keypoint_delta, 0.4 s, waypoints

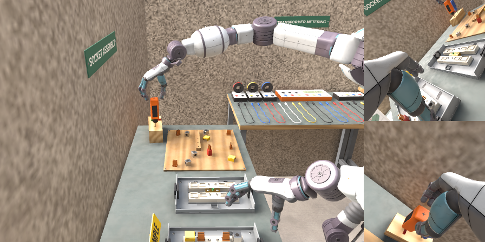R -147 503 1423, -3 100 0, -99 -3 -12, 52, tips 21 22 153, 34 94 155, 9 95 154. L 203 623 708, -31 95 6, 80 30 -52, 119, tips 21 14 152, 30 -130 154, 6 -130 154. Base. Camera 1592, -1 41 91, 100 1 0

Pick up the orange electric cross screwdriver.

R501538500495501500504501501t500500500i500500500m500501500 L501499500499500500499500500i500500500m500500500 B500500500
